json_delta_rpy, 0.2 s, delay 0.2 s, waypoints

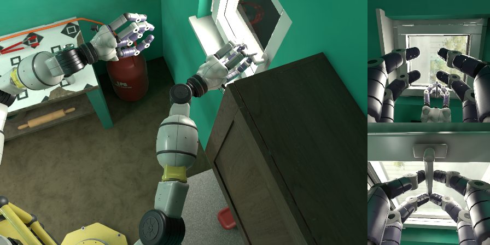R 1192 -67 1496, 99 -16 5, 5 -2 -100, 8, tips 30 -15 234, 29 19 233, -29 14 233, -29 -10 232. L 1003 321 1463, 97 -24 -7, 6 -5 100, 36, tips 29 31 235, 29 -31 234, -29 -31 235, -29 31 234. Camera 443 -355 2513, 31 24 -92, 67 -74 4

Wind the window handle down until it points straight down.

{"right": {"position": {"x": 16.6, "y": -9.0, "z": 0.0}, "rotation": {"roll": 1.5, "pitch": -0.1, "yaw": 0.0}, "grip": 0.00, "thumb": {"thumb_x": -0.1, "thumb_y": 26.7, "thumb_z": -13.7}, "index": {"index_x": 0.0, "index_y": -33.8, "index_z": -16.9}, "middle": {"middle_x": 0.0, "middle_y": -35.6, "middle_z": -18.8}, "ring": {"ring_x": 0.0, "ring_y": 31.4, "ring_z": -17.6}}, "left": {"position": {"x": 0.4, "y": 0.8, "z": -0.8}, "rotation": {"roll": 0.8, "pitch": -0.2, "yaw": 0.3}, "thumb": {"thumb_x": 0.0, "thumb_y": 0.0, "thumb_z": 0.1}, "index": {"index_x": 0.0, "index_y": 0.1, "index_z": 0.1}, "middle": {"middle_x": 0.0, "middle_y": 0.0, "middle_z": 0.4}, "ring": {"ring_x": 0.0, "ring_y": -0.7, "ring_z": -0.7}}}
